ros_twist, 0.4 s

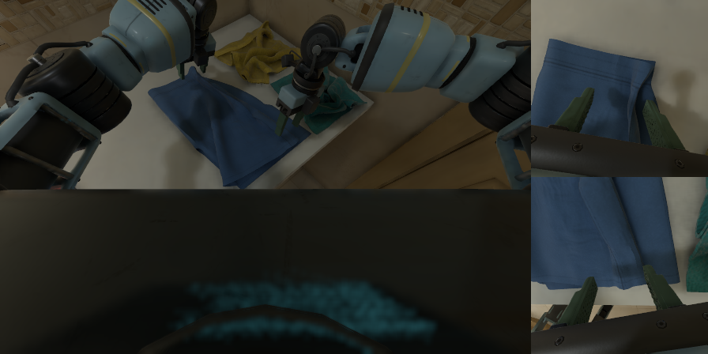R 496 -64 842, -17 21 -96, 62 -73 -27, 62. L 708 236 848, 16 40 -90, 65 -73 -21, 66. Base. Head 0 69. Camera 180 0 1258, 36 0 -93, 0 -100 0

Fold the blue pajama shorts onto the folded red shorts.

right_twist: {linear: {x: 0.011, y: 0.037, z: 0.018}, angular: {x: -0.28, y: -0.26, z: 0.05}}
right_gripper: {position: 0.039}
left_twist: {linear: {x: -0.056, y: -0.117, z: 0.034}, angular: {x: -0.39, y: -0.03, z: 0.19}}
left_gripper: {position: 0.046}
cmd_vel: {linear: {x: 0.000, y: 0.000}, angular: {z: 0.000}}
head: {pan: 0.00, tilt: 0.00}
